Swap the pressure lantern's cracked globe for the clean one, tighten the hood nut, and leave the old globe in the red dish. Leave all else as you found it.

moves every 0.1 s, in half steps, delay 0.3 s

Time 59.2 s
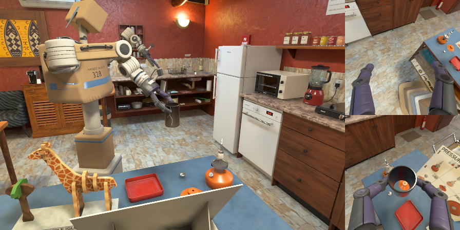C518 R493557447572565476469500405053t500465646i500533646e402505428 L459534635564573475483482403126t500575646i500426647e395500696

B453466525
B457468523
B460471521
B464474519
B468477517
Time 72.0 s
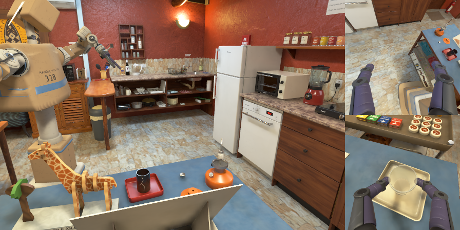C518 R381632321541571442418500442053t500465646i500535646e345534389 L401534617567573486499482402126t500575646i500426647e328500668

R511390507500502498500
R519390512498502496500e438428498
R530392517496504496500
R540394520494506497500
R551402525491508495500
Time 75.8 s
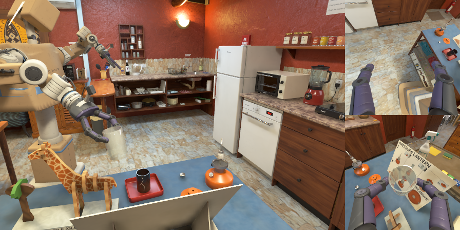C518 R452562393578555469463500407053t500465646i500535646e349518387 L401534617567573486499482402126t500575646i500426647e328500668

B511508494
B515510493
B518513491
B522516489
R496496502 B526518487
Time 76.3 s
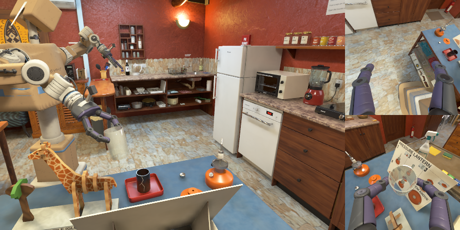C518 R453562394577555468462500407053t500465646i500535646e350518389 L405533619567573485498482402126t500575646i500426647e332500670

B530520485
B533522483
B536525481
B538527481
B542529479
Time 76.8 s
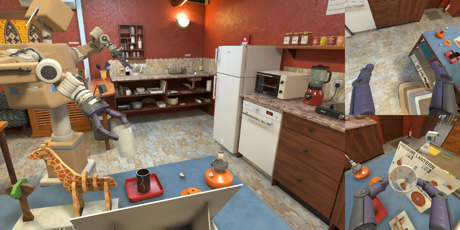C518 R460562399575555464457500410053t500465646i500535646e357518399 L424533625566573482493482402126t500575646i500426647e354500681

B544530478
B546531477
B548533475
B550534474
B552535474
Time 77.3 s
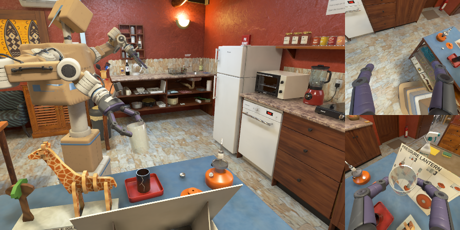C518 R470562405573555459451500413053t500465646i500535646e367518413 L451534634564573477486482403126t500575646i500426647e386500694

B554536474
B554537473
B554537473
B555537472
B555537472
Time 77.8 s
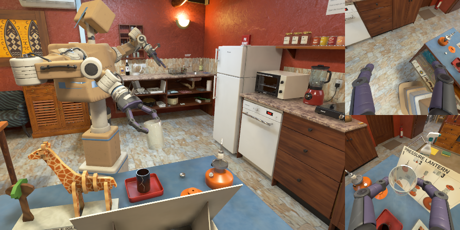C518 R482562410569555453444500417053t500465646i500535646e379518425 L482534640562573472478482404126t500575646i500426647e418500704

B555537472
B553536473
B554536473
B552535474
B550534475
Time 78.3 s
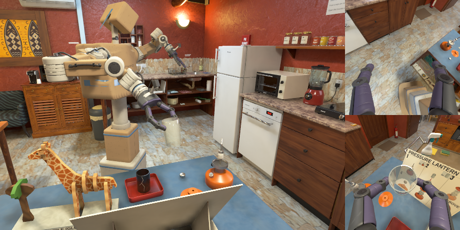C518 R498562416563555446435500424053t500465646i500535646e398518443 L522534644558573465467482407126t500575646i500426647e469500716

B548533476
B547532476
B545530477
B542529479
B540527480
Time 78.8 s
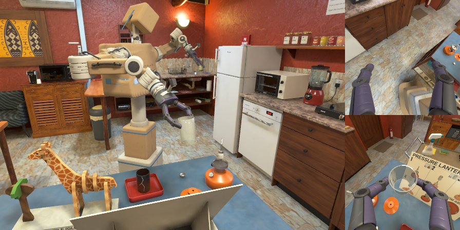C518 R511561419558555440429500430053t500465646i500535646e414518456 L556534645555573460459482411126t500575646i500426647e510500721

B535524482
B533523483
B529521485
B526518487
B523516488
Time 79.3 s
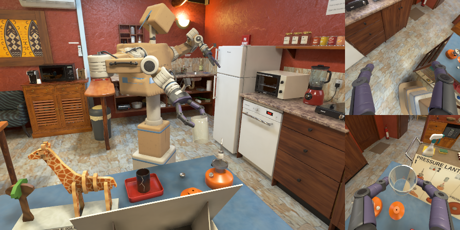C518 R522562421554555436424500435053t500465646i500535646e427518464 L583534643552573456453482414126t500575646i500426647e541500722

B519513490
B515511492
B511508495
B507505497
B504502498
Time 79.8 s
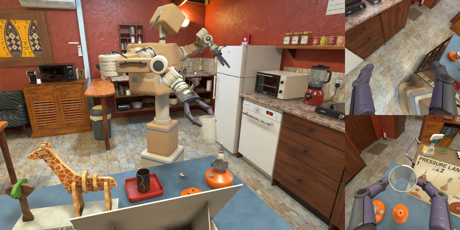C518 R528562422551555434421500438053t500465646i500535646e435518469 L598534641550573454450482416126t500575646i500426647e559500721

hold
hold
hold
hold
hold
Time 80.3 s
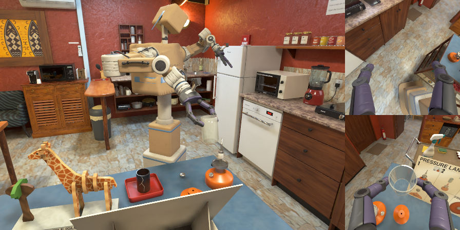C518 R529562422551555434421500439053t500465646i500535646e437518469 L600533640550573454449482416126t500575646i500426647e563500721

R513490511500498502500
R526486519502496502500
R546482534504494504500
R555482545507492505500
R558486554507490507500
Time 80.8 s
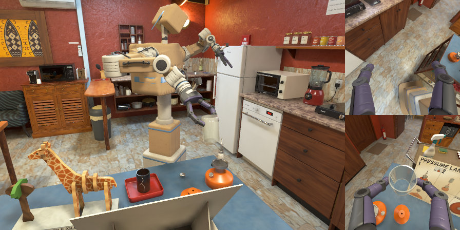C518 R532561423551556435422500438053t500465646i500535646e440519468 L600534640550573454449482416126t500575646i500426647e563500721

R554492561507490507500
R547502568507490507500
R537512569509490507500e561502502
R530522575509490507500e553492503
R520530576509490507500e543486504
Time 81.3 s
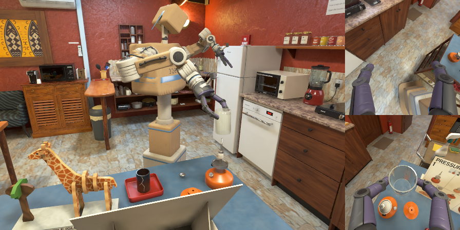C518 R546559437553563443427499431053t500465646i500535646e456522467 L600534640550573454449482416126t500575646i500426647e563500721

R512538575507490507500e534486502
R505544568507490507500e526494501
R501540546e516496500
R498534522
R497518506
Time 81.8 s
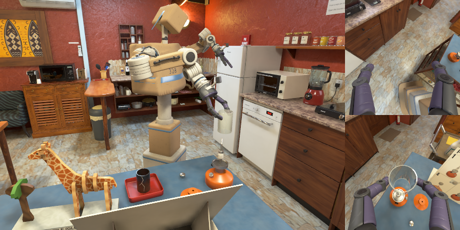C518 R551568455554569452434499425053t500465646i500535646e466520467 L600534640550573454449482416126t500575646i500426647e562500721

hold
hold
hold
R494514499
R494534497
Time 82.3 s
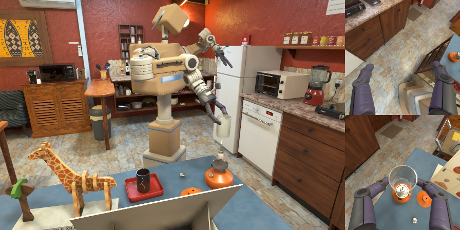C518 R551573458554570453434500425053t500465646i500535646e466520467 L600534640550573454449482416126t500575646i500426647e562500721

R494554497
R496566498500498500500
R496572502
R496572502
R496572502
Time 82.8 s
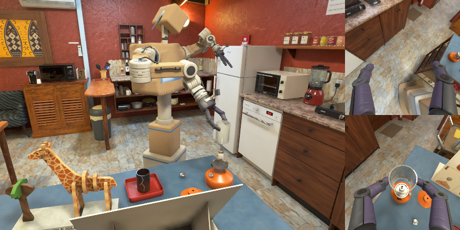C518 R551584457553571453434500424053t500465646i500535646e464525467 L600534640550573454449482416126t500575646i500426647e562500721

R496570502
R496560502
R496542502
R498528502
R498520502
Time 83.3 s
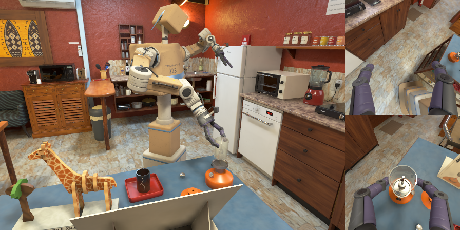C518 R551601458553571453435499424053t500465646i500535646e462531468 L600534640550573454449482416126t500575646i500426647e562500721

R498516502
R498512502
R496506500
hold
hold
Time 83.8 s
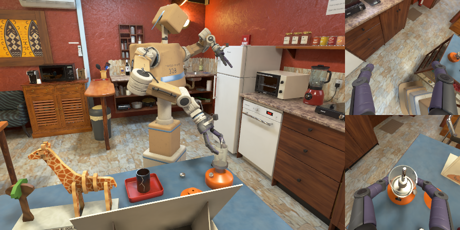C518 R551608458554571454435500424053t500465646i500535646e463535469 L600534640550573454449482416126t500575646i500426647e562500721

R498498502
Rt500511498i500484497
Rt500504499i500494499
Rt500499500i500501500
Rt500497500i500503500
Rt500495500i500505500
Rt500493500i500506500
Rt500495500
Ri500502500
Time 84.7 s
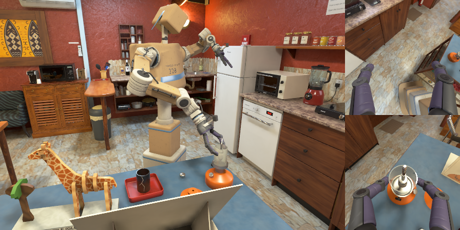C518 R550609458554570454435500424058t500463646i500537646e462536469 L600534640550573454449482416126t500575646i500426647e563500721

R498494500t500501500i500499500
R492478505t500505500i500492500
R481460512t500503500i500497500
R462450518500504500500t500506500i500492500
R444450518500508498500t500499500i500501500
R422472508498512498500t500499500i500502500
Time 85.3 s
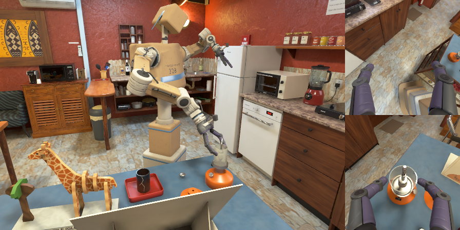C518 R550606458554570454435500424062t500460646i500538646e461534469 L600534640550573454449482416126t500575646i500426647e563500721

R407502497498516498500
R406530484498520500500
R417544472498520498500
R434556461498520498500
R443568450498520498500
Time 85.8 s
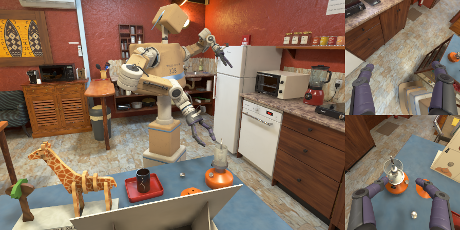C518 R535600460551569449429500429061t500461646i500538646e451530468 L600534640550573454449482416126t500575646i500426647e562500721

R456576442498518498500
R465582437496518496500
R478586440498516496500e535542506
R491582449498510498500
R500566462
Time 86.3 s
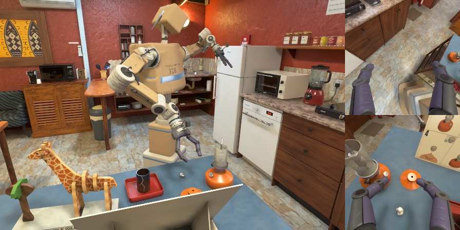C518 R518615449542568440418500443062t500461646i500539646e443532470 L600534640550573454449482416126t500575646i500426647e563500721

R504550478500502500500
R503524492500502500500
R500508500
hold
hold
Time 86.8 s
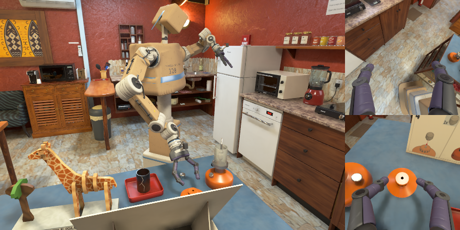C518 R516635437538567436414500450062t500461646i500539646e452543472 L600534640550573454449482416126t500575646i500426647e563500721

hold
hold
R500496500
R502496500
hold
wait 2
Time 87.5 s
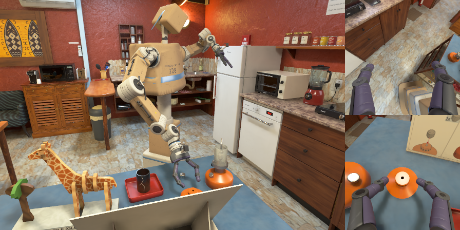C518 R517636437537567436413500450062t500461646i500539646e452543472 L600534640550573454449482416126t500575646i500426647e563500721

R500510496
R503520492t500504500i500496500
R505526489t500506499i500492499
R505526487t500504500i500496500
R503524490t500508500i500492500
R503520492t500507499i500490499
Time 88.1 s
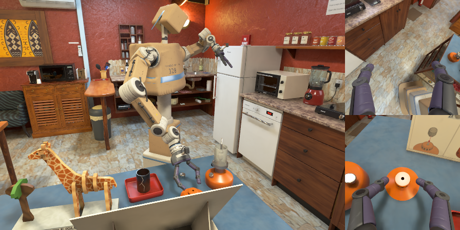C518 R518639435537567436413500450055t500464646i500536646e455546473 L600534640550573454449482416126t500575646i500426647e563500721

R502512496t500503500i500497500
Rt500504501i500500501
Rt500505499i500493499
Rt500513496i500480494
Rt500520493i500469488
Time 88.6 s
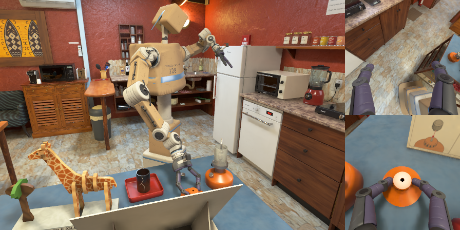C518 R519644433537567436413500450042t500470645i500528646e458549475 L600534640550573454449482416126t500575646i500426647e563500721

Rt500520493i500470488
R498494502t500521493i500469488
R498478502
R498458500
R498432498
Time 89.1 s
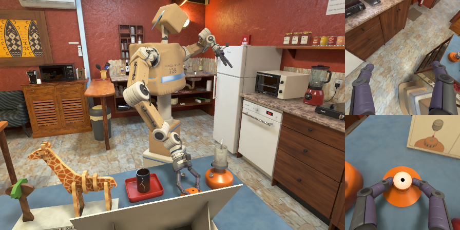C518 R519644433537567436413500450037t500473645i500526646e458549475 L600534640550573454449482416126t500575646i500426647e563500721

R500410500
R500394500
R500390502
R504390504500498500500
R509390507500496500500
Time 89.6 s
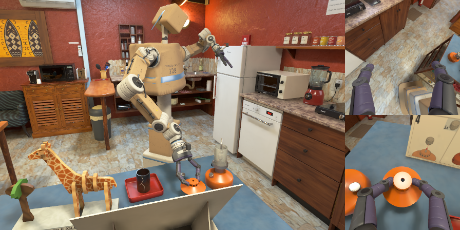C518 R519627433537567435413500450036t500474645i500526646e450538470 L600534640550573454449482416126t500575646i500426647e563500721

R518394514500494500500
R526400521500490500500
R539406528500486500500
R548412535500484500500
R555422543500482500500
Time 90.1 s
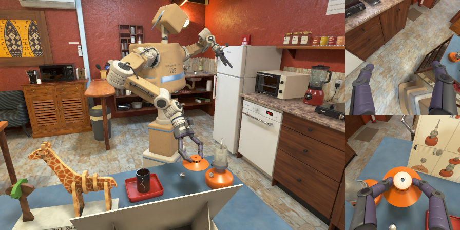C518 R522600436540567437416500446036t500474645i500526646e442526469 L600534640550573454449482416126t500575646i500426647e563500721

R559436546500482500500
R568452551500480500500
R572466555500480500500
R572484555500482500500e568506497
R563500550500484500500
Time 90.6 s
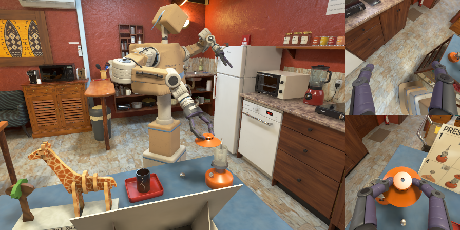C518 R535584445549566443424500435036t500474645i500526646e447523467 L600534640550573454449482416126t500575646i500426647e563500721

R544514538
R520520520500494500500
R505514508
hold
hold
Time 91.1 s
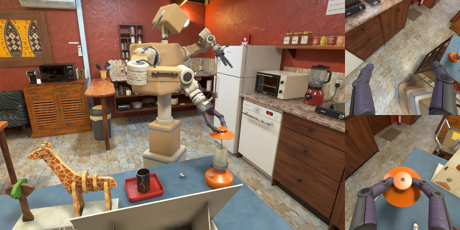C518 R550584457556567450433500425036t500474645i500526646e461525467 L600534640550573454449482416126t500575646i500426647e563500721

hold
R498514500
R498532500
R496540502
R496536502
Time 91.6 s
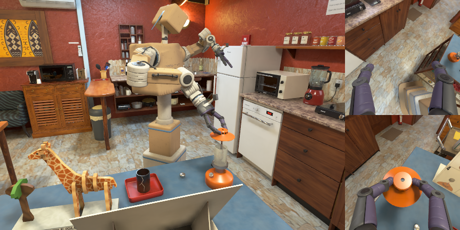C518 R551586457556566451434500425036t500474645i500526646e461527467 L600534640550573454449482416126t500575646i500426647e562500721

R496528502
R498520502
R498516502
R498516500
R498516500
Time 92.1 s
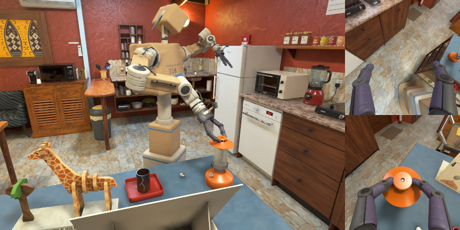C518 R551595457556567451434500425036t500474645i500526646e461530468 L600534640550573454449482416126t500575646i500426647e562500721

R498512502
R498506502
hold
hold
R496498500
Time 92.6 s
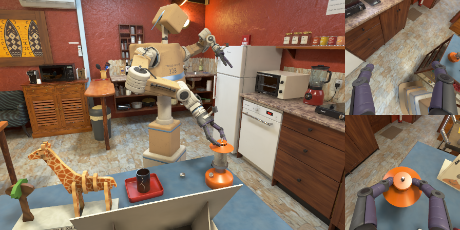C518 R551599457556566451434500425036t500474645i500526646e460532468 L600534640550573454449482416126t500575646i500426647e562500721

hold
Rt500511497i500484495
Rt500501500i500499500
Rt500498500i500502500
Rt500496500i500504500
Rt500494500i500506500
Rt500494500i500506500
Ri500504500
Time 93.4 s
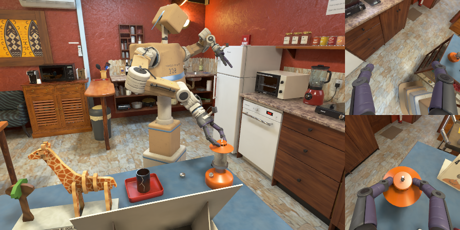C518 R551599457556566451434500425040t500472646i500528646e460532468 L600534640550573454449482416126t500575646i500426647e563500721

hold
R494488505t500503500i500496500
R489474509t500510499i500486498
R479456512502502502500t500503500i500496500
R467442513506504503500t500511498i500485497
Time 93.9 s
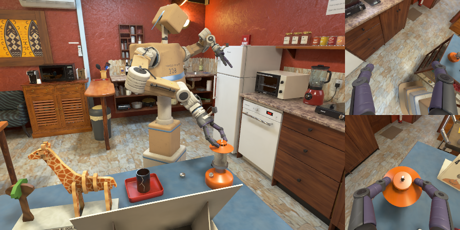C518 R551599457556567451434500425053t500465646i500534646e460532468 L600534640550573454449482416126t500575646i500426647e563500721

R450448503513510507500t500497501i500505502
R434464487521518512500
R423490474530526519500i500509502
R419512472534530523500
R422530480537532524500
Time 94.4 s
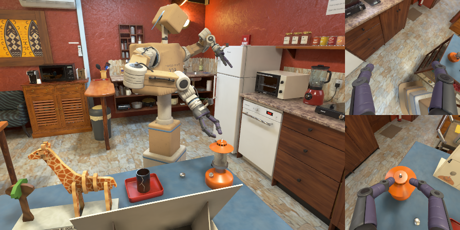C518 R543589459552571453431503428036t500473645i500525646e456526467 L600534640550573454449482416126t500575646i500426647e562500721

R429544495539532524500
R439556514541532524500e518498500
R447568530539532524500e526502499
R453576535536530522500
R459580534532526521500
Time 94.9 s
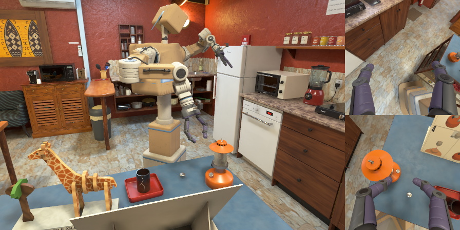C518 R525594455530589465416507447046t500469646i500531647e454523467 L600534640550573454449482416126t500575646i500426647e563500721

R465584530528524517500
R470590525524520514500
R476592521517514508500
R483588514511508505500
R489576509506506503500
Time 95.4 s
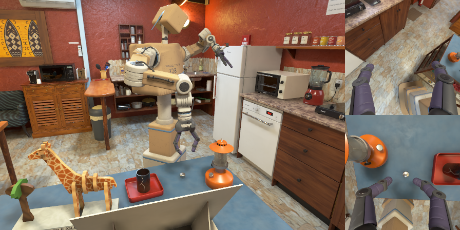C518 R512617464504600492404502474046t500469646i500531647e461529468 L600534640550573454449482416126t500575646i500426647e563500721

R495558507
R496534502
hold
R498500500
R498498502500500500500
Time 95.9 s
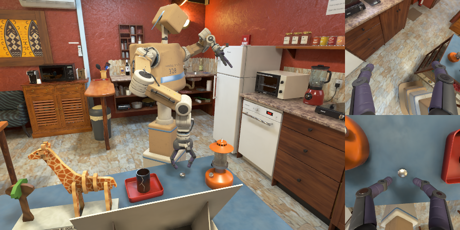C518 R510636466500600500402500480046t500469646i500531647e465537470 L600534640550573454449482416126t500575646i500426647e562500721

hold
hold
R500506500500514500500
R500516500500528500500t500505500i500495500
R500526502500530500500t500505499i500492498
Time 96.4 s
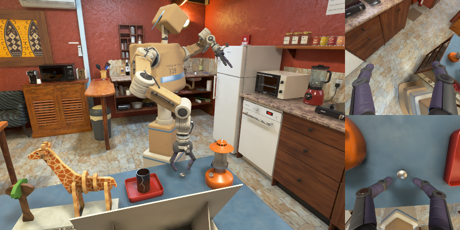C518 R509638466500600500402500480046t500469646i500531647e465538470 L600534640550573454449482416126t500575646i500426647e563500721

R498528502500522498500t500504500i500495500
R498528502t500505500i500495500
R498524500500504500500i500496501
R498514500t500505500i500495500
Rt500505500i500495500
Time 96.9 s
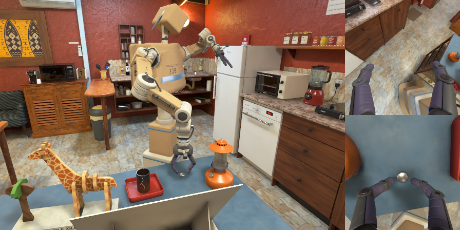C518 R510644467500600500400500498035t500474646i500525646e467542472 L600534640550573454449482416126t500575646i500426647e563500721

R498498500t500503499i500494498
Rt500510496i500484494
Rt500518493i500473488
Rt500521491i500470486
R498494502
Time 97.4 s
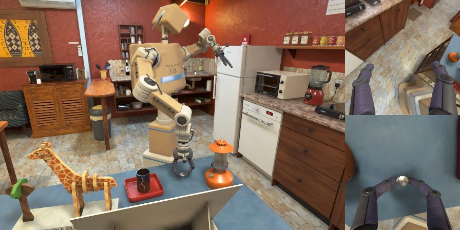C518 R510647466500600501400500499024t500479646i500520646e468543473 L600534640550573454449482416126t500575646i500426647e562500721

R498476502
R500454500
R504424502500496500500
R509404505500488500500
R517394508500480500500
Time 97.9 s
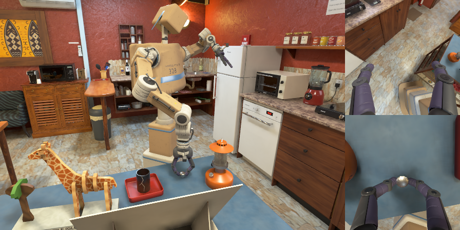C518 R510643466500600500400500499021t500481645i500518646e466541472 L600534640550573454449482416126t500575646i500426647e562500721

R527390511500470500500
R538394514500460502500e535446492
R548398517500452502500e546430495
R556402516502442502500e559428502
R562404514502436502500e567426507
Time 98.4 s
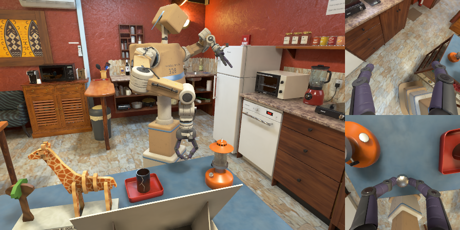C518 R514620468501600500402501482021t500481645i500518646e464532469 L600534640550573454449482416126t500575646i500426647e562500721

R567410503500432500500e568422515
R567420489500432500500e575422526
R570430475500434500500e576426534
R570442461500436500500e583436546
R569452449500438500500e590452557
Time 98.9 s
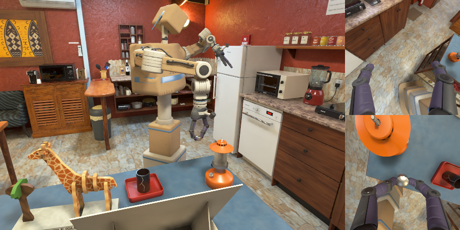C518 R531595470500600500428500430021t500481645i500518646e481510471 L600534640550573454449482416126t500575646i500426647e563499721

R563464443500442498500
R544486457498460498500
R522510478498480498500
R503514494498492498500
hold
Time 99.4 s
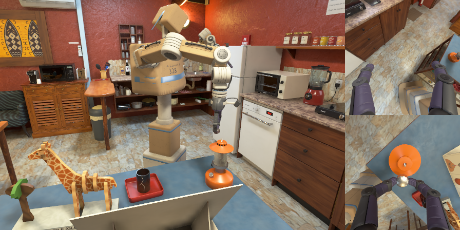C518 R548585458500600501470501405021t500481645i500518646e501501483 L600534640550573454449482416126t500575646i500426647e562500721

hold
hold
hold
hold
R494498503
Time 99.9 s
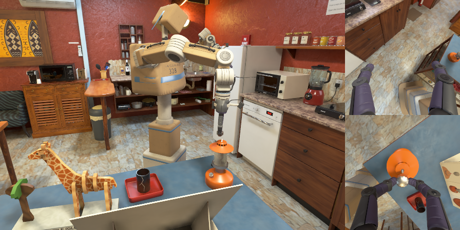C518 R549587457500600500474500403021t500481645i500518646e502502484 L600534640550573454449482416126t500575646i500426647e562500721

hold
R494498501
R494498501
hold
hold
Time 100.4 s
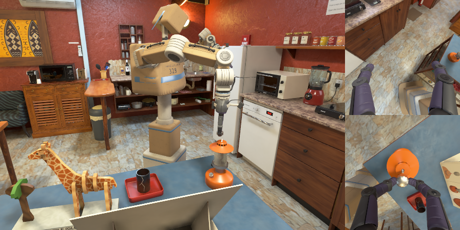C518 R549587457500600500474500404021t500481645i500518646e502502483 L600534640550573454449482416126t500575646i500426647e562500721

R498498500
R502502500
R506504499
R506504499
R506504499
R504506500
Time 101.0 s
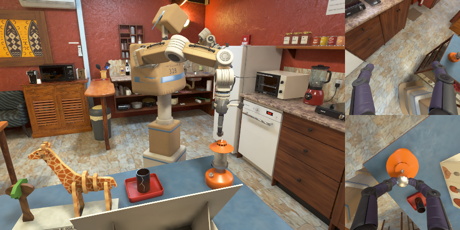C518 R549588457500600500474500404021t500481645i500518646e503503484 L600534640550573454449482416126t500575646i500426647e562500721

R502508500
R496510500
R494510503
R494508503
R496508500
